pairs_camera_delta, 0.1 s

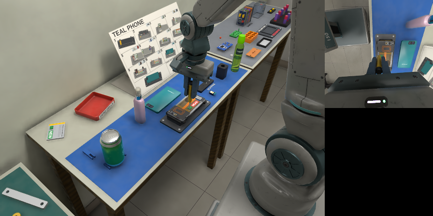R 89 -48 799, 0 75 66, -83 -36 41, 14. Base. Camera 1359, 0 -75 -67

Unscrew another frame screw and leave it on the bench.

position x=+1 y=-3 z=+2 rotation rx=+0.0 ry=+1.5 rz=+1.3 grip=-14 | base forward=+0 left=+0 turn_left=+0.0
